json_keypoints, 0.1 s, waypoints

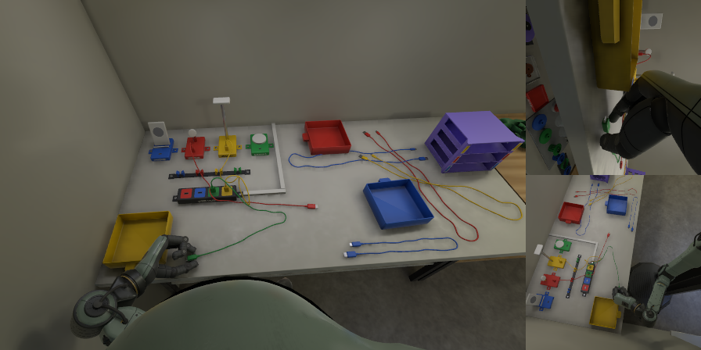R 410 100 17, 1 -78 -63, 100 -3 5, 12, tips 19 34 149, 21 77 150, 8 53 90, -14 49 80. Base. Head -17 51. Camera 102 -22 720, 60 -18 -78, -29 -96 0
{"arm": {"points": [408.9, 194.0, 92.2, 393.9, 100.9, 16.3, 425.4, 99.9, 17.9], "thumb": [19.4, 34.5, 149.0], "index": [20.9, 77.3, 149.7], "middle": [8.2, 52.9, 89.8], "ring": [-13.6, 48.6, 80.1]}, "base": [0.0, 0.0, 0.000], "head": [-0.298, 0.899]}

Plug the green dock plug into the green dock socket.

{"arm": {"points": [408.4, 193.7, 86.6, 393.8, 101.0, 10.2, 424.9, 100.0, 11.8], "thumb": [19.7, 34.5, 149.0], "index": [20.8, 77.5, 150.2], "middle": [8.3, 52.6, 89.3], "ring": [-13.6, 48.5, 79.4]}, "base": [0.4, 0.0, 0.000], "head": [-0.295, 0.898]}
